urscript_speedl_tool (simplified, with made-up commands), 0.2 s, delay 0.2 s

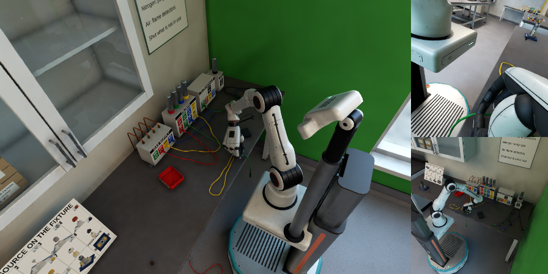R 138 1187 923, 31 94 -15, -42 -1 -91, 0, tips 25 57 154, 27 72 156, 9 64 89, -15 62 79, -31 59 72. Base. Camera 2049, -5 73 68, 100 7 0

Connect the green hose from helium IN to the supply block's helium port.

speedl(in_tool([0.000, 0.000, 0.000, 0.00, 0.00, 0.00]), a=5)
rq_move(255)
set_thumb([0.000, 0.000, 0.000])
set_index([0.000, 0.000, 0.000])
set_middle([0.000, 0.000, 0.000])
set_ring([0.000, 0.000, 0.000])
set_little([0.000, 0.000, 0.000])
set_base([0.000, 0.000, 0.00])
